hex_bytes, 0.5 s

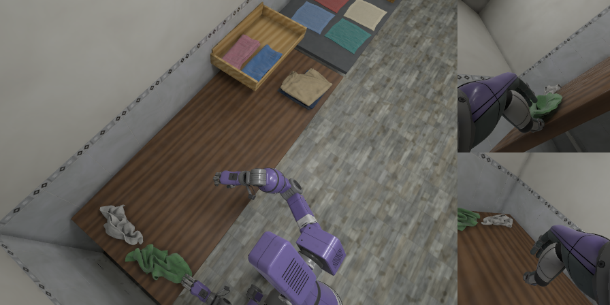R -3 1270 396, -26 96 6, -95 -26 19, 40, tips 15 19 124, 21 74 125, 4 74 125, -13 75 121. L -174 1551 -16, -67 62 42, 52 79 -33, 37, tips 15 -20 125, 21 -72 125, 4 -72 126, -12 -73 122. Base. Camera 1583, 2 91 41, 100 -2 0

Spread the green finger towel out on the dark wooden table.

8008008008008008009618008008008008008008008008008008008008057BA85C800800800B977FC7E97F58008008008008008008008008007FC7FE801
